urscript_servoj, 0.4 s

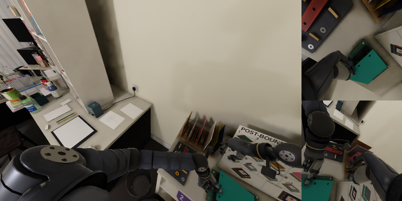R joints 91 58 -113 105 101 -33 -26, 501 -193 200, 0 0 -100, 45 89 0, 17, tips 15 31 125, 24 63 126, 6 62 125, -10 40 66, -22 39 60. L joints 30 1 -67 81 43 -66 137, 382 -211 66, -18 -91 -38, -19 -35 92, 0, tips 15 -41 124, 24 -54 125, 8 -51 126, -10 -43 56, -22 -42 51. Torso joints 798. Base. Camera 125 41 739, 67 37 -64, 48 -88 0
servoj([1.5857, 1.0068, -1.9787, 1.8318, 1.7666, -0.5797, -0.4583]) # right
rq_move(211) # right
set_thumb([0.015, 0.031, 0.125]) # right
set_index([0.024, 0.063, 0.126]) # right
set_middle([0.006, 0.062, 0.125]) # right
set_ring([-0.010, 0.040, 0.066]) # right
set_little([-0.022, 0.039, 0.060]) # right
servoj([0.5261, 0.0113, -1.1648, 1.4147, 0.7521, -1.1530, 2.3869]) # left
rq_move(255) # left
set_thumb([0.015, -0.041, 0.124]) # left
set_index([0.024, -0.054, 0.125]) # left
set_middle([0.008, -0.051, 0.126]) # left
set_ring([-0.010, -0.043, 0.056]) # left
set_little([-0.022, -0.042, 0.051]) # left
set_torso([0.798])
set_base([0.000, 0.000, 0.0000])

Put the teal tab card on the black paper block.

servoj([1.5802, 0.9838, -1.9714, 1.8163, 1.7663, -0.5781, -0.4697]) # right
rq_move(219) # right
set_thumb([0.015, 0.033, 0.125]) # right
set_index([0.024, 0.061, 0.126]) # right
set_little([-0.021, 0.039, 0.060]) # right
servoj([0.5278, 0.0056, -1.1661, 1.4087, 0.7488, -1.1547, 2.3890]) # left
set_thumb([0.014, -0.059, 0.117]) # left
set_index([0.022, -0.047, 0.122]) # left
set_middle([0.006, -0.042, 0.121]) # left
set_ring([-0.011, -0.042, 0.056]) # left
set_little([-0.021, -0.041, 0.051]) # left
